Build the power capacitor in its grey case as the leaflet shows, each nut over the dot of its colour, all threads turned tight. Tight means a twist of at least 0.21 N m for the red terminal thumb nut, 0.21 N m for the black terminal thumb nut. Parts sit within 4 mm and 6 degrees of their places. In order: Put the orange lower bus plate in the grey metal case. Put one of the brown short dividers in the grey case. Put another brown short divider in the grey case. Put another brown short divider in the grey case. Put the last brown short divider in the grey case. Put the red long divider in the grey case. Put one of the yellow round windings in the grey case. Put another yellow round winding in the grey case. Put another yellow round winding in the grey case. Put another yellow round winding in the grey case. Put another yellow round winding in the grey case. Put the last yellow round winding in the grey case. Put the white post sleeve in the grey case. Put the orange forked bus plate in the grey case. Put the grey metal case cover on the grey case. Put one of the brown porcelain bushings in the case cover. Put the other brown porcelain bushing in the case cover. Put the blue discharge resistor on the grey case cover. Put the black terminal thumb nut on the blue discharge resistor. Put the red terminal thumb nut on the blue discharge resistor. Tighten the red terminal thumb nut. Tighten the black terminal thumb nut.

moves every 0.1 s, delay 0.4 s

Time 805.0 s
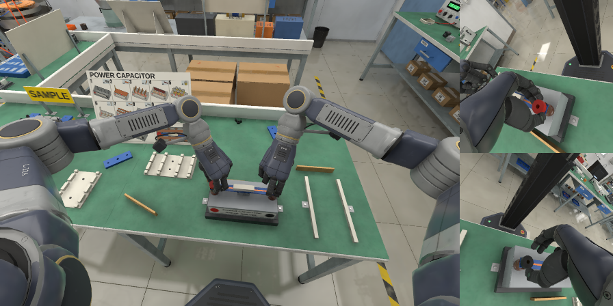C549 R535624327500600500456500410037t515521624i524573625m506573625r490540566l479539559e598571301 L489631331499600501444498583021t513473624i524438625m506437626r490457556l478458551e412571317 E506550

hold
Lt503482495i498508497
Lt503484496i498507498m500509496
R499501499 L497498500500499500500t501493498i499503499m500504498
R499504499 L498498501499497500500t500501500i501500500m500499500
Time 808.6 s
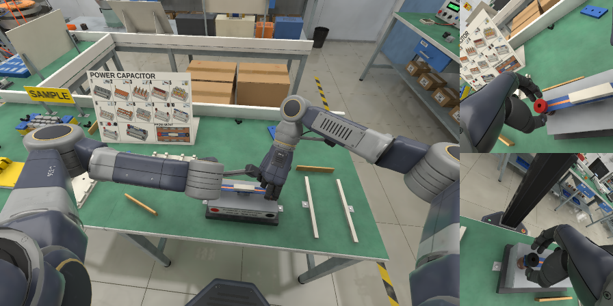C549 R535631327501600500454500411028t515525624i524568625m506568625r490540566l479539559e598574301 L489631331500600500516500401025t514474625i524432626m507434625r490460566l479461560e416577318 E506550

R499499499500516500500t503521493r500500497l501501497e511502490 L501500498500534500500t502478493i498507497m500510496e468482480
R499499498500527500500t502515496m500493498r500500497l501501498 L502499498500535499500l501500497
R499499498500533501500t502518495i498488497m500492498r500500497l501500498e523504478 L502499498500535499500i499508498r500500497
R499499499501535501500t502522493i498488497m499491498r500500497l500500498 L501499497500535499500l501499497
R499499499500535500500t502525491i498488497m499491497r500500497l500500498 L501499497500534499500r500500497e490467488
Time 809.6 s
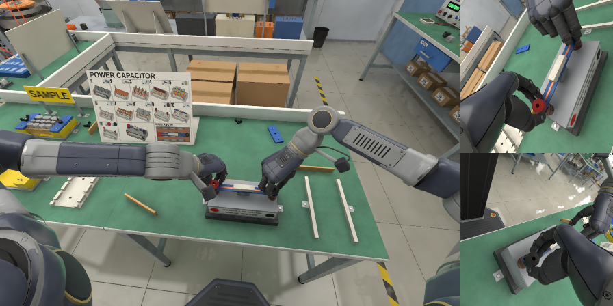C549 R535631327501600499408501462020t515528624i524565625m506563624r490540559l479540554e612577287 L489631331499600500428499431021t514471624i523436625m506436625r491460561l480460555e395557304 E506550

R499499499500530500500r499501499l500501499 L499500497500531500500t503478493i498509497m499512495r500499499l500499499
R499499499500533500500 L499499497500534499500t503481494i499507498m499510496r500499499l500499499
R500500499500534500500 L499499497500535500500
R500500498500535499500r500502499 L499499497500536500500r500499499l500499499e517520516
R499500498500535499500 L499499497500536500500t503479493i498509497m500512495
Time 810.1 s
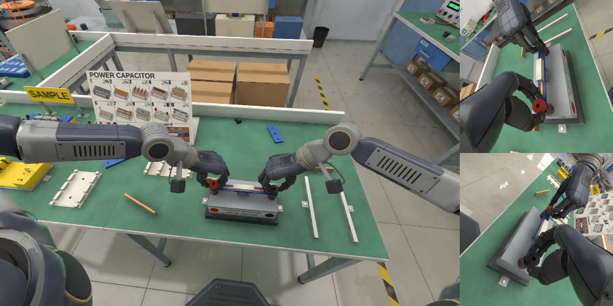C549 R535630327500600499402500521020t514529624i524565625m505563624r490541557l479541552e620574274 L489631331499600501402499483020t513471624i524436625m507436625r490459557l479459552e394557303 E506550

R499500498501535500500 L498499498500535500500t503476492i498511497m500513495r500498499e525508521
R499499498501535500500 L498499498500535501500t504474491i498512496m500515494
R499499499500535499500 L498499498500535501500e530501522
R499499499500535499500 L499499499500535501500
R499499499501535499500 L499499499500535501500m499514494e533497520
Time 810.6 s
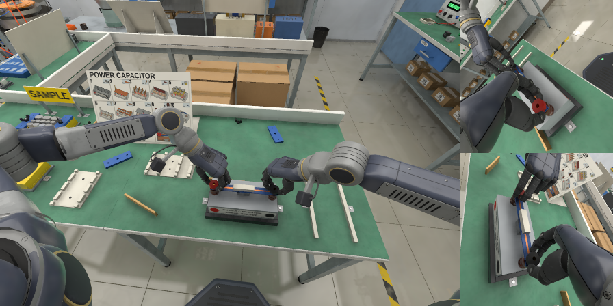C549 R535630327500600499435501576020t513529624i524565625m505564624r490543556l478542551e622572272 L489631331501600501412500547021t513471624i524436625m506436625r490458556l478458551e402568310 E506550

R499499499500535499500 L499499499500535501500e533493518
R499499499500535499500t506524491i498488496 L499499499501526501500e525489513
R499500499500535498500 L499499499501512501500
R499499499500526498500
R499499499500512499500 Lt501481494i499507498m500509496
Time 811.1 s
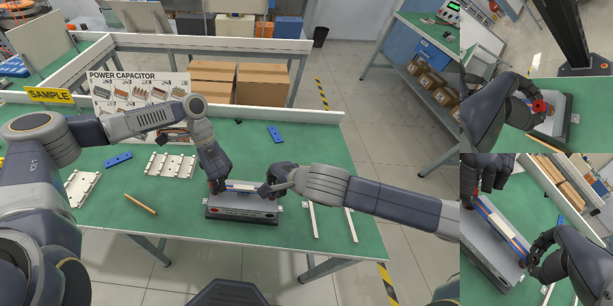C549 R535631327499600500488500599020t513529624i524565625m505564624r490543556l478542551e615583279 L489631331501600500453501588020t514472624i524437625m506437625r490457556l478458551e414569318 E506550

Lt501480494i499508498m500510496
Lt501477492i498509497m500511495
Rt504522492 Lt502473490i498512496m500513494
R499499499t503515495i499491497m501495498 Lt501477492i498510496m500511495e501505500
Lt501481494i499508497m501510496e500511499
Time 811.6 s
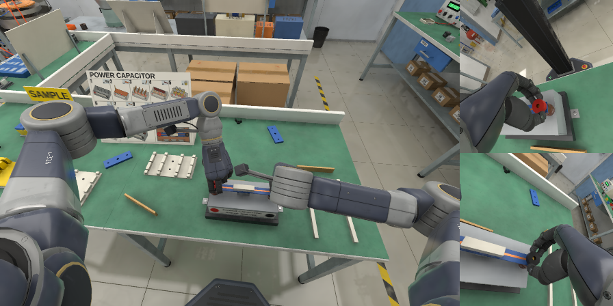C549 R535630327499600500538500593020t515530624i524565625m505564624r490543556l478542551e602591291 L489631331501600500476500597020t515472624i524436625m505437625r490457556l478458551e421566322 E506550

Rt503518494i498490496m500493497 Le500517498
Rt501511497i499494498m500496498 Lt500489497i499505499m500506498
R498499499500498500500t500501500i500499500m500499500 L499499499500497500500t500499500i500501500m499501500
R499499499500493500500t500499500i500501500m500501500 L499499499500493500500t500501500i500499500m499499500
R499498499500485500500t500498500i500503500m500503500 L499498499500486500500t501502500i500498500m499498500
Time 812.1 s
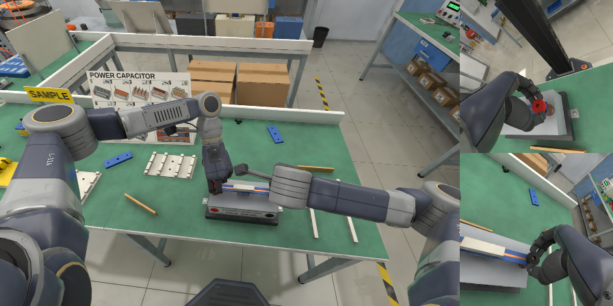C549 R535631327499600500538500593021t515529624i524566625m506564625r490543556l478542551e602591291 L489631331500600500475500597020t514472624i524436625m506436625r490457556l478458551e421568321 E506550

R499497499500474500500t500497500i500504500m500504500e525484482 L500497499501475500500t501503500i500496500m500497500
R499497499500460500500t500497500 L500497499501460500500t501504500i500495500m500495499r500501502l500501501
R500497498500451500500i500501500e537472463 L499497499500451500500t501503500i500496500r500502504l500502504e461506472
R500498498500450500500t500498500r500498504l500499503 L500498499500451499500t501501500i500498500m501497500r500504505l501503504
R501499499500453501500m500501500e521459478 L500499499500454499500r500502506l501502505e468498473
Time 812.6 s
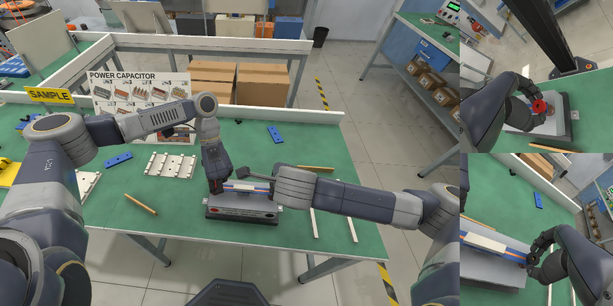C549 R535630327499600500526500596025t515527624i524567625m506566625r490543556l478542551e605589289 L489631331500600500464500593025t513474624i524434625m505434626r490457556l478458551e418572320 E506550

R501499500500460501500r500499503 L500499499500459499500r500500504l500500503
R501499501500465501500r500500502l501498503 L500499500500464500500r500499503l500500503
R501499500500467501500r500500502l501498503 L500500499500466500500r500500502l500500503e485483487
R501499500501468501500l500499502 L499500499500468500500r500500502l501500502
R500499500501468501500r500500502l500500502e497506507 L499499499501469500500r500500502e496474495
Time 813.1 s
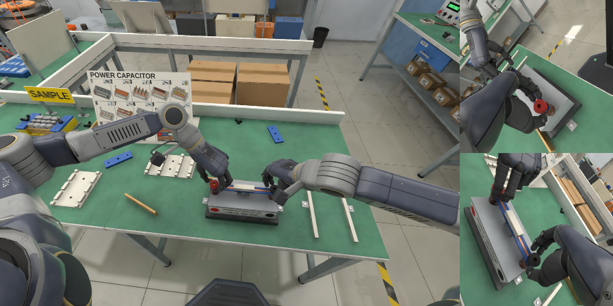C549 R534630327501600499445501584031t515524624i524570625m506569625r490541558l478541553e621572274 L489630332500600500407500536033t515477624i524430625m506429626r490460561l479461555e399573307 E506550

R499499499500468501500r500500502 L500499498500469500500e500473501
R500499499500469500500l501500502 L500500498500469500500l500500501
R500500499500468500500r500500502 L501500498500468500500
R500500499500467500500r500500502l500500502e485508522 L501500499500467499500
R499500499500466500500 L500500500500465500500
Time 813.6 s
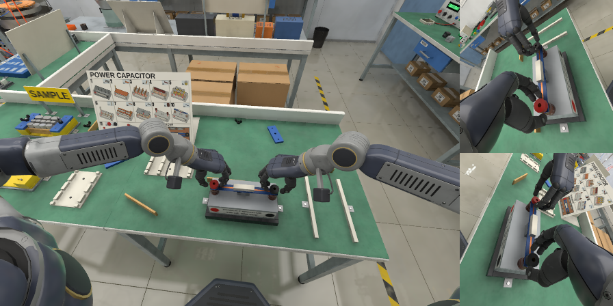C549 R535629327500600500404500529031t515524624i524570625m506570625r490541562l478539557e621568276 L489629332499600501406499467033t515477624i524430625m506429626r490459565l479461559e392560301 E506550

R499501499500459500500r500500502l500500501e475502532 L500500500500458500500
R500502499500452500500r500499501 L500501500501451500500
R500502500501448500500t500500501r500499501e463496538 L500502501501448501500e550532533
R500503500500450500500 L500502500500450501500
R500501499500469499500 L500501499500468501500
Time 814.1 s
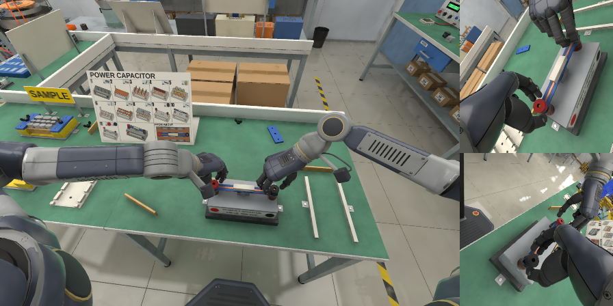C549 R535629327500600500406500466031t515524624i524570625m506570625r490541565l478539559e612573289 L489630331499600499444499417033t515477624i524430625m506429626r490459566l479461560e397571305 E506550

Le515504507
hold
L500500498500500501500
R500500500500500500500 L500500499
R500500500
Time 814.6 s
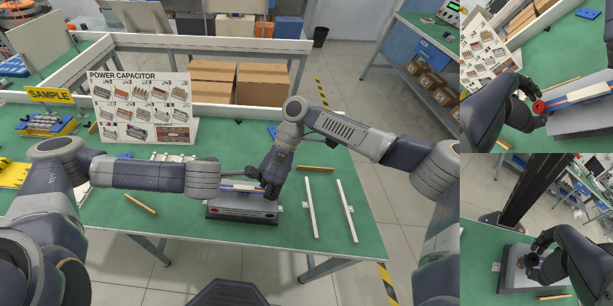C550 R535631327500600499455499411031t515523625i524570625m506570625r490540566l478539559e598572301 L489631331501600500517500401033t515477624i524430625m506429626r490459566l479461560e416583316 E506550

hold
hold
hold
R501500498
hold
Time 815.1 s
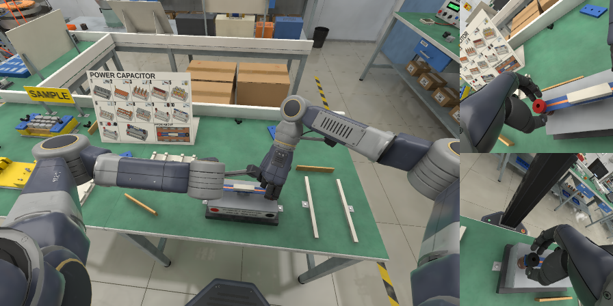C549 R535631327500600500455500411032t515523625i524570625m506570625r490540566l478539559e598572301 L489631331500600500517500401033t515477624i524430625m506429626r490459566l479461560e416582316 E506550

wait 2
R499499499501502500500t500507499i500493500m500493500 L500499499501502500500t500495500i500508500m500506500
R500500500501504500500i500491500m500491500 L500499500501504499500i500510500
R500500500500508500500t500504499i500496500m501496500e504499497 L500499500500508499500t500495500i500505500m500506500
R500499499500513500500t500501500i499500500m500501500 L500499499500514500500t500499500i500502500
R500500499500522500500t502512497i499496498m500497498r500500499l500500499 L500500499500523500500t501489497i499504499m500505498r500500499l500500499
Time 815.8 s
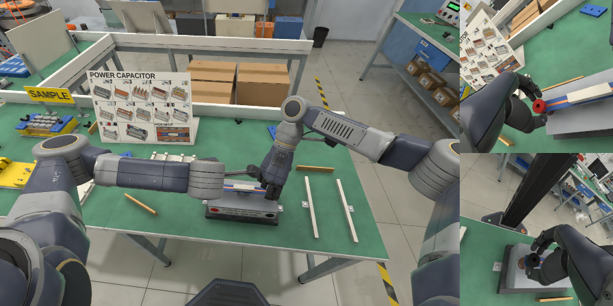C549 R535631327500600500455500411031t515523625i524570625m506570625r490540566l478539559e598572301 L489631331499600500516500401032t515477624i524430625m506429626r490459566l479461560e416582316 E506550

R499500499500531500500t503522493i498491497m499491496r500500497l501500497e521503481 L501500499500530500500t501479494i498510497m500509496r500500497l500500497e470483484
R499499500501534500500t504528490i498487496m500487495 L501499498500534500500t501471490i498513496m499511495l501500497
R500499500501535500500t504526491m500489496r500500497 L501499498500535499500t501473490m499511495r500500497e469479478
R500499499500535501500i498487496r500500497l501500498 L500499498500535499500t501472490i498513496m499513495r500500497l501499498
R500499499500534501500t503518495i499490498m499494498l501500498e520498475 L500499498500535500500l500500498
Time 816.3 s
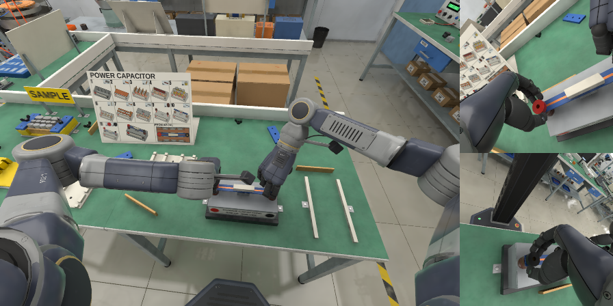C549 R535631327500600500431500427023t514527624i524565625m506565625r490540565l478539559e605573295 L489631332500600500488500401023t516474625i524437626m506436625r490459565l479461559e406577311 E506550

R500499499500534500500r500500497l500500498 L500499498500535500500r500500497l500500498
R500499499500534500500r500500497l500500498 L499500498499535499500r499500497l500500498e497459496
R500499499500532500500i498491497l500500498 L499499498500532499500e504461501
R500499499500528500500 L499499499501528499500t501474491m500514494r500499497l500499498
R500499499500528500500r500501498l500501498e506481491 L499499500500528500500e497518498
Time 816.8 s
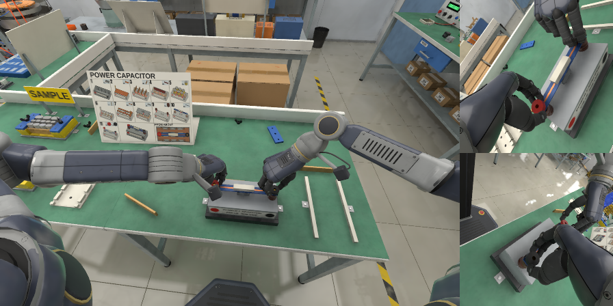C549 R535631327501600500401501485020t514528624i524565625m506563624r490540561l479539555e617572281 L490631331499600500429499430020t516472624i524438625m505436625r491459561l479460555e394563302 E506550

R500499499500531500500 L498499500500531500500
R499499499500532500500e502486497 L498499499500533499500r499499499l500499498e499523501
R499499498500532500500t504518495i498490497r499501499l500501499 L499499499500533500500e509526509
R499500498500532500500t504521493i498489496m500493497 L499499499499533501500
R499500499500534500500t505523492i498488496m500491496r499501499 L499499499499534500500
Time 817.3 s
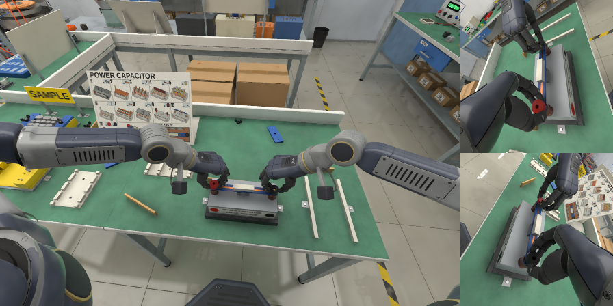C549 R535631328501600500407501536020t514529624i524565625m505563625r491540558l479539553e621566275 L489631331499600500403500474020t516472624i524438625m505436625r490459557l478459553e393556302 E506550

R499499499500535500500t505526491i498487496m500490496r500502499l500501500 L499499499500535500500t499475491i498513495r500499499e523509520
R500499499500535500500 L499499499500535500500
R499499499500536499500 L499499500500535501500e528499522
R499499499500536499500i498486496 L500499500500535501500
R499500499500535499500 L500499500500536501500
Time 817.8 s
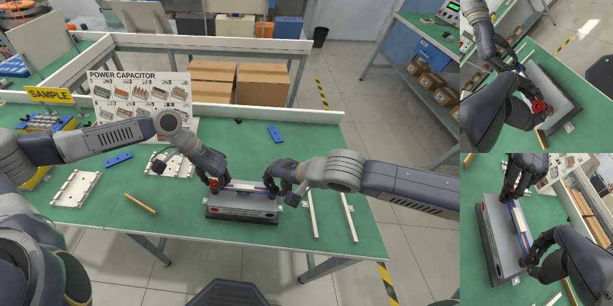C549 R535631327500600499444501583020t514528624i524565625m505563624r490542556l478541551e621566275 L489631331501600500406501535020t516471624i524438626m505436626r490458556l478459551e398570307 E506550

R498500499500535499500 L500499500500536500500e533495519
R498499499499532499500 L501499500500532500500
R499499499499519499500 L501499500501519501500
R499500499500507499500
hold
